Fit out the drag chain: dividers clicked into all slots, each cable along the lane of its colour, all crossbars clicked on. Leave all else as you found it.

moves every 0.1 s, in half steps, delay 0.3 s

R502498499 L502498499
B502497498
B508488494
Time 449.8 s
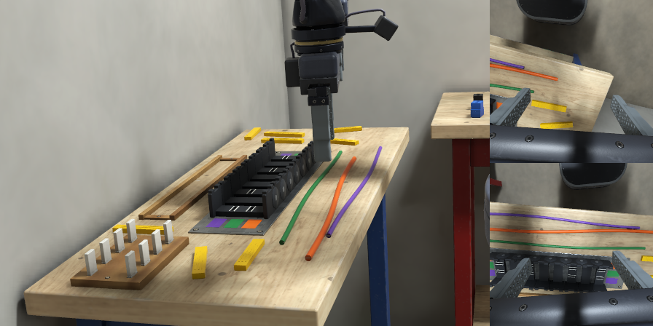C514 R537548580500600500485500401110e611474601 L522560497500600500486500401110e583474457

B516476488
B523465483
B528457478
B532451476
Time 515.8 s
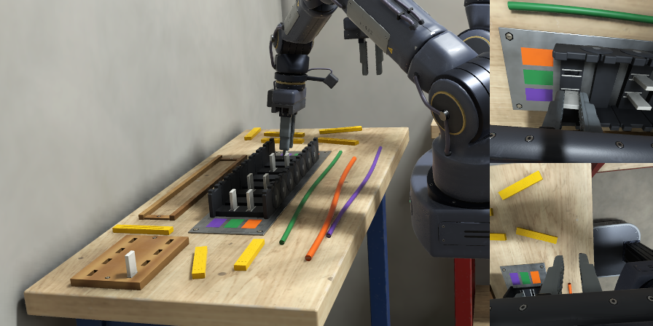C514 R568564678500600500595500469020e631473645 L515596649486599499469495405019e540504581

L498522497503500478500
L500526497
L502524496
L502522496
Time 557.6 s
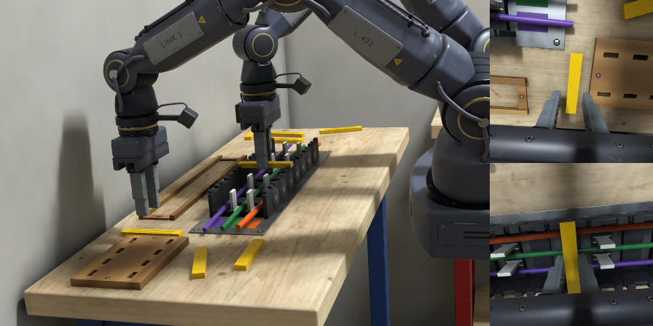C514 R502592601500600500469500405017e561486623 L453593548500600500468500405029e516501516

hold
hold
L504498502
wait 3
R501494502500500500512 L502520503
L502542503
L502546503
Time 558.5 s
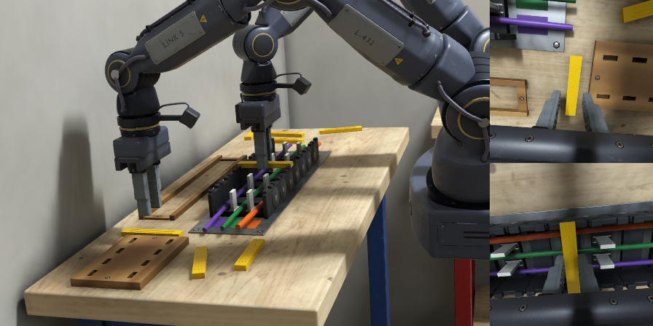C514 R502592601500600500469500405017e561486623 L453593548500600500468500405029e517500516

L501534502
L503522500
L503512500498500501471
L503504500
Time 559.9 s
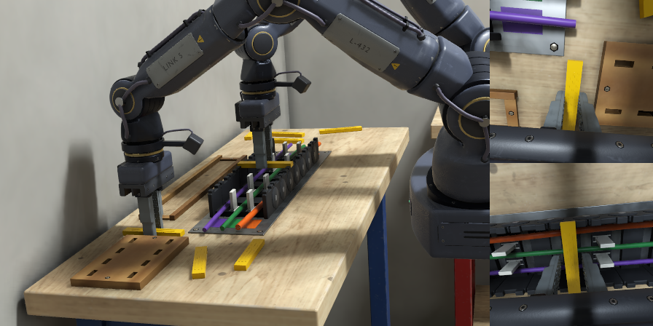C514 R502592601500600500469500405029e561486623 L453604549500600500468500405017e513505517

R515480605500504500500 L529412525
R519492619500504500500 L555440549497498500500
R517498621500504500500 L577472567496498501500
R517500623500506500500 L587490574494500502500e528470526
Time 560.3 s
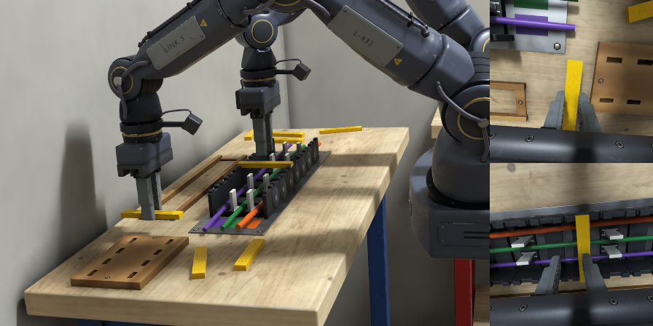C514 R503586608500600500468500405029e565483628 L454593549500600500468500405017e517500517

R518498622500506500500 L590496575494500502500e522476529
R517498621500506500500 L589498576494500502500
R518498622500506500500 L589498576494500502500
R517498621501506502500 L586500573494498502500
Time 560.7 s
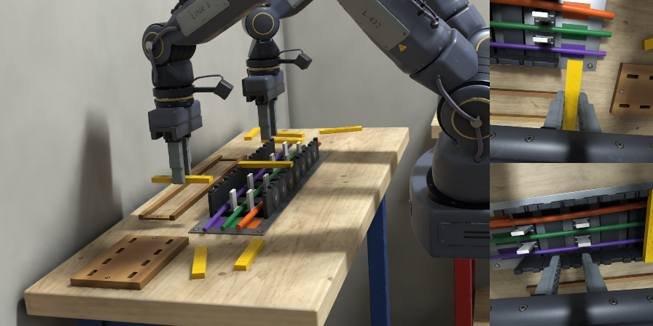C514 R506585635500600500465500406029e571482641 L469585562499600497468496405017e525491521

R517498621503506500500 L583502572496498501500
R517498621502506499500 L568506559497500500500
R516500619500504500500 L546510537
R517506621500504500500 L526508518500500500500
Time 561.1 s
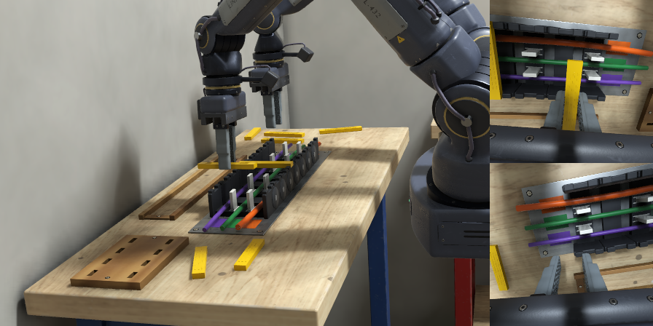C514 R510585661500600500461499408029e575483651 L488585578497600492469491405017e530486530

R514516607500504500500 L508502504
R509532571
R506542531
R503528508503500500500
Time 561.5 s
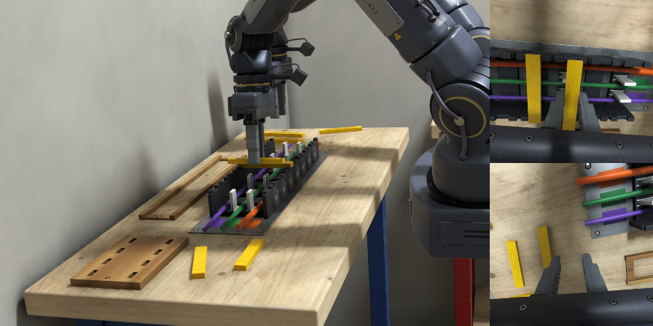C514 R513586689500600499458500409029e575487660 L499587588497599490469489405017e532485536

hold
R500498497
L502498499
hold
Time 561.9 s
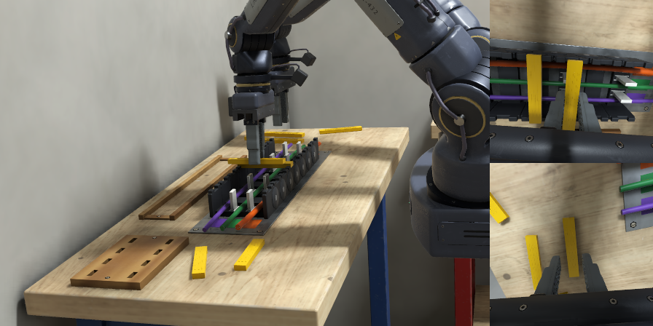C514 R515593699500600500456500410029e572492665 L498587588497599490469490405017e532485536

hold
R502498496 L500500497
R501498494 L501500494
hold
hold
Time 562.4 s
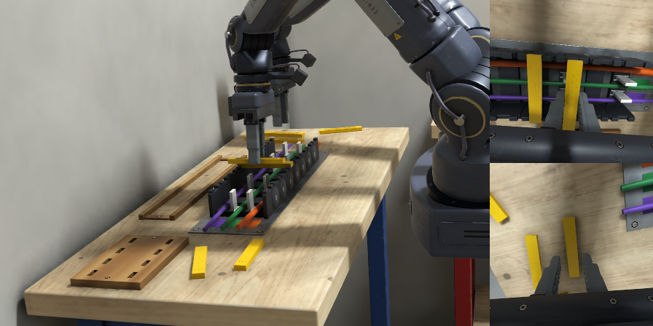C514 R515593699500600500456500410029e572492665 L498587588497599490469490405017e532485536

hold
L503508500
L503516500
L502518499
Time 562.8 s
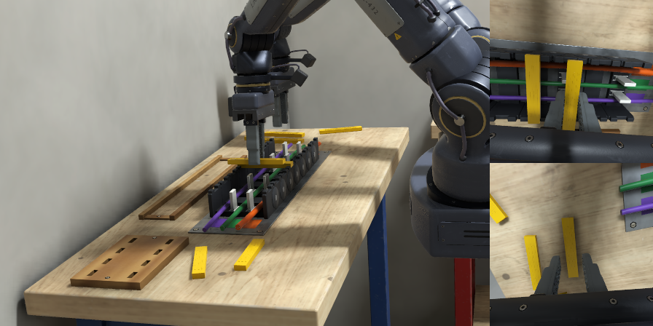C514 R515593698500600500456500410029e572492665 L498587588497599490469490405017e532485536

L502514499
L504508502
L504506505502500499500
L501504502510500497500
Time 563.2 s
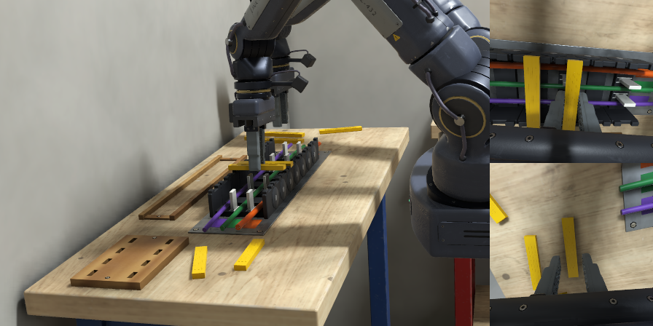C514 R514593698500600500456500410029e572492665 L498590588497599490469490405017e531486537

L502506499521500494500
L503514498516500495500
L503522498
L503524498
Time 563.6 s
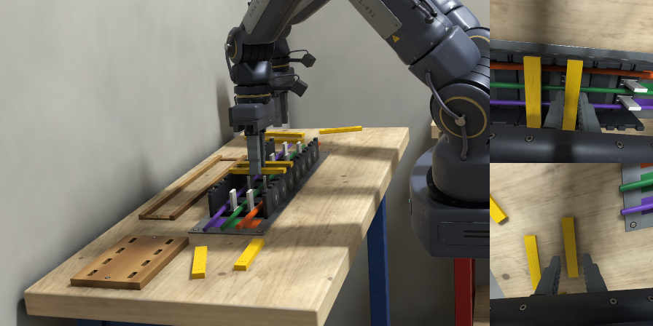C514 R514593698500600500456500410029e572492665 L499592589498600495469495405017e530487537

L503522498
L503508498
L503498498
L503494498
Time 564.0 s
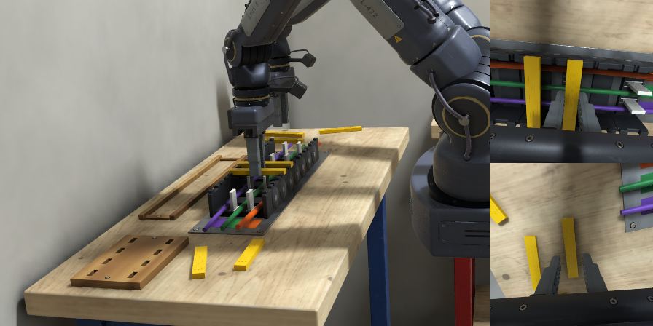C514 R515593698500600500456500410029e572492665 L499592588499600500469500405017e529487533

hold
hold
hold
R504520499 L502494499500500500512
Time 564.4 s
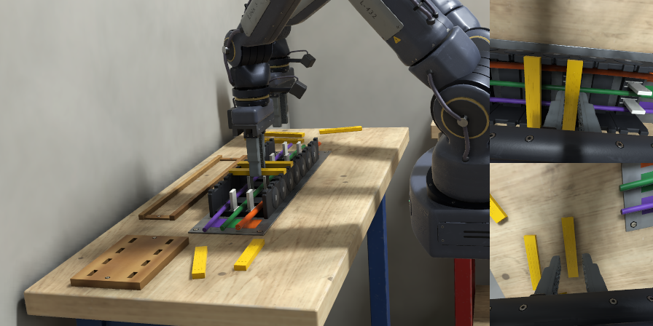C514 R514593699500600500456500410029e572492665 L499592588500600500469500405017e529487533

R504542499
R504546499
R502536499
R502522499 L503498498
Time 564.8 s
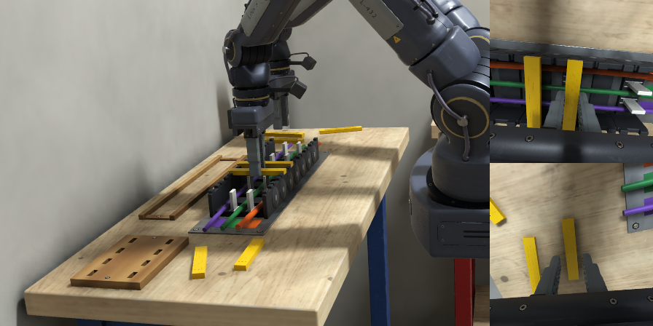C514 R515596699500600500456500410029e571492665 L499592588499600500469500405017e529487533

R500512497500500500471
R502504499
R502502499
hold
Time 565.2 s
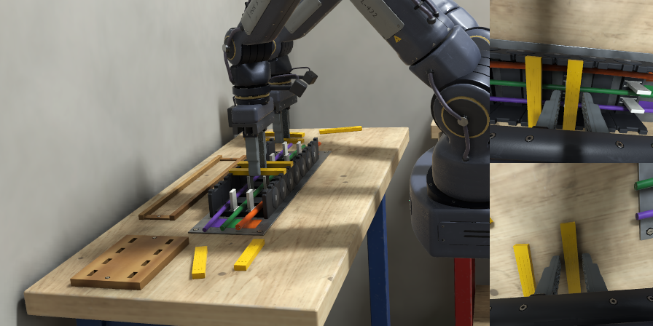C514 R515603699500600500456500410029e568496667 L499592589500600500469500405029e530487533

hold
hold
hold
hold
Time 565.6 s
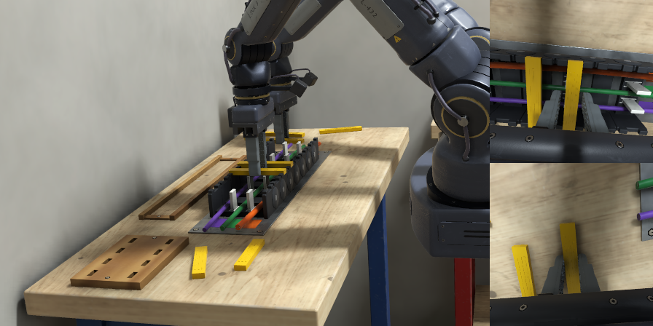C514 R515604699500600500456500410017e568496667 L499592589500600500469500405029e530487533

hold
R502464499 L500480487500506500500
R502428493 L500462470500514500500
R498412468500498503500 L497466434500530500500
R495418438 L494480401500548500500
R491448403497496500500 L493492389500560500500
R489480380496494501500 L494498394500566500500
